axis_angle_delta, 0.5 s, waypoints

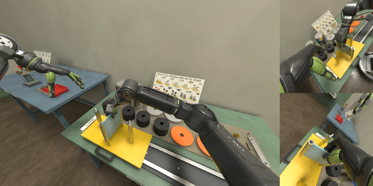R 455 154 225, 1 5 -100, 42 91 5, 2, tips 15 38 124, 23 55 126, 6 55 125, -10 43 56, -22 42 51. L 474 336 374, -19 -15 -97, -64 77 0, 96, tips 15 12 123, 21 -106 124, 4 -106 125, -13 -107 122, -28 -104 102. Base. Head 0 34. Camera 111 3 611, 82 0 -57, 0 -100 0

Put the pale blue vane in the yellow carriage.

right position: 0.1 0.0 -4.9; rotation: -0.11 0.10 -0.99 0.5; gripper: 0.0; thumb: 0.1 1.3 -0.4; index: -0.1 -0.6 -0.2; middle: 0.0 -0.5 -0.3; ring: 0.0 -0.1 0.1; little: 0.0 0.0 0.0
left position: 0.0 0.0 0.0
base: 0.0 0.0 0.0
head: 0.1 0.0
